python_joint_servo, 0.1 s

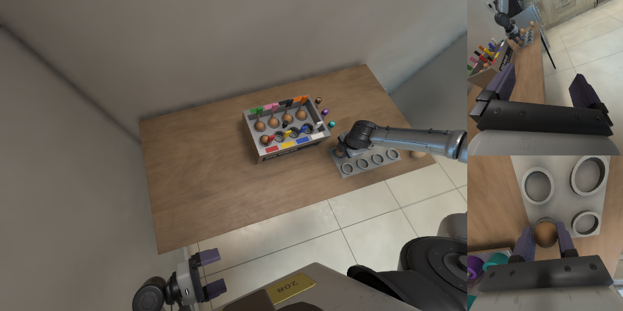R joints 44 81 -91 100 56 -54 -49, 314 -567 52, -2 -25 -97, -100 7 0, 38. L joints -45 3 -2 139 81 -92 60, 112 65 194, -8 -98 -18, -82 16 -54, 94. Torso joints 442. Base. Camera 211 -20 784, 32 -12 -94, -36 -93 0
right.servo_j([0.764, 1.411, -1.591, 1.739, 0.970, -0.945, -0.857])
right.gripper.move(0.038)
left.servo_j([-0.782, 0.053, -0.029, 2.426, 1.411, -1.603, 1.053])
left.gripper.move(0.094)
torso.move(0.442)
base.move(0.000, 0.000, 0.000)

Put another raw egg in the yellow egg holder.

right.servo_j([0.768, 1.420, -1.588, 1.750, 0.974, -0.953, -0.860])
right.gripper.move(0.034)
